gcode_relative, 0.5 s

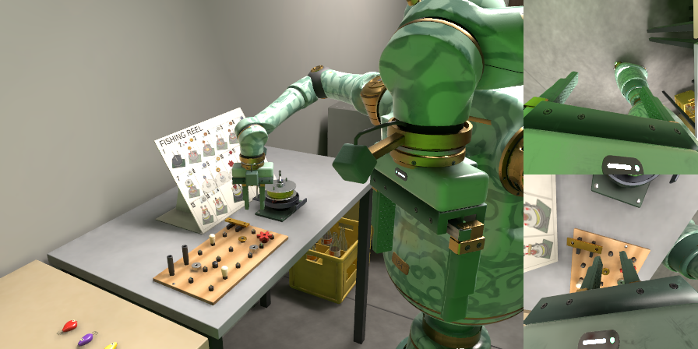R 335 -444 90, 0 0 -100, -94 35 0, 32. L 390 372 401, 0 0 -100, 0 -100 0, 110. Base. Camera 639 707 670, -25 -89 -38, -96 29 -4

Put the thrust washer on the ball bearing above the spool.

T1 G91 G1 X47.0 Y47.3 Z-34.7 A0.0 B0.3 C0.0 S31.9
